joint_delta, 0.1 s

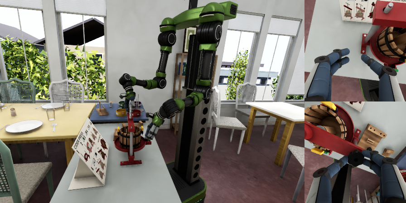R joints -7 3 100 40 -104 94, 463 -111 1003, 0 -2 -100, 21 -98 2, 29, tips 0 -23 144, 12 23 146, -12 22 145. L joints 14 -9 98 46 -89 46, 480 207 942, 48 -11 -87, -31 -95 -5, 27, tips 0 23 145, 12 -22 147, -12 -21 146. Torso joints 819. Base. Camera 900 920 1386, -51 -82 -27, -86 51 5

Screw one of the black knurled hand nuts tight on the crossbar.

R504498500501499496485t500530487i500474490m500474489 L500500500500500500501i500499500m500500500 B500500500
